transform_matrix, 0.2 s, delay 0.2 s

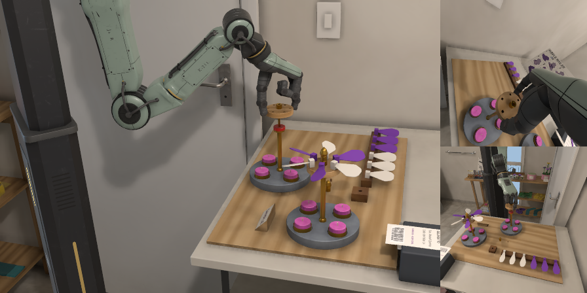R 462 -154 1074, -3 0 -100, 100 -6 -3, 48, tips 20 10 149, 19 99 150, 8 54 76, -14 52 68. Base. Camera -269 -1365 1622, 38 83 -42, 90 -44 -6
matrix: 0.064 0.998 -0.027 0.462 0.998 -0.064 -0.005 -0.154 -0.007 -0.027 -1.000 1.074; gripper: 0.048; thumb: 0.020 0.010 0.149; index: 0.019 0.099 0.150; middle: 0.008 0.054 0.076; ring: -0.014 0.052 0.068
base: 0.000 0.000 0.000

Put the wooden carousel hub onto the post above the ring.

matrix: 0.062 0.998 -0.030 0.462 0.998 -0.063 -0.009 -0.154 -0.011 -0.029 -1.000 1.069; gripper: 0.033; thumb: 0.020 0.024 0.149; index: 0.021 0.086 0.149
